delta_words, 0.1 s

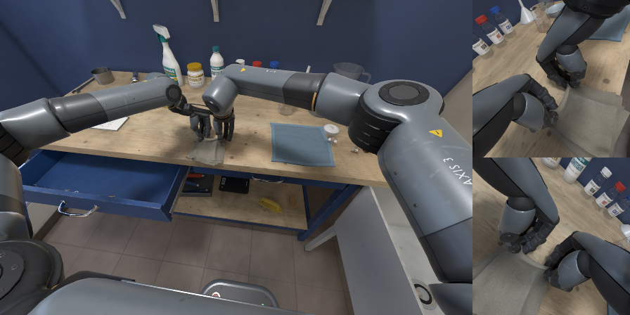R -55 443 475, -5 98 -19, 13 19 97, 0, tips 18 42 122, 24 57 124, 6 58 123, -13 53 121. L -129 445 490, 6 95 -30, -68 -18 -71, 0, tips 17 -44 122, 25 -59 125, 6 -57 124, -13 -52 121. Camera 626, 0 76 65, 100 0 0

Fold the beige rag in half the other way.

R right 5 down 2 away 36 tipnear 1t501506498i500495498m500500500r500500500 L right 5 down 2 away 34 tipnear 1 open 1t501493498i499508497m500502499r500500500
